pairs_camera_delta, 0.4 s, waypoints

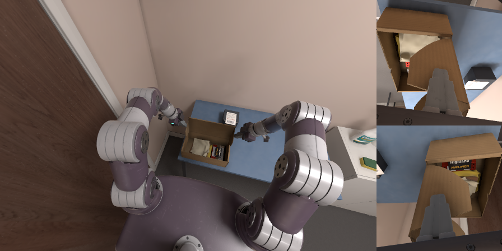R 289 64 853, -40 29 87, -25 88 -41, 0. L -25 -3 896, 48 47 75, 24 -89 40, 0. Base. Camera 1764, 0 -57 -82

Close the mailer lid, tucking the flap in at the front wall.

R: position x=-13 y=+19 z=-3 rotation rx=+0.0 ry=-0.1 rz=+0.1 | L: position x=+3 y=+22 z=-5 rotation rx=+0.2 ry=+0.0 rz=-0.3 grip=+2 | base forward=+0 left=+0 turn_left=+0.0
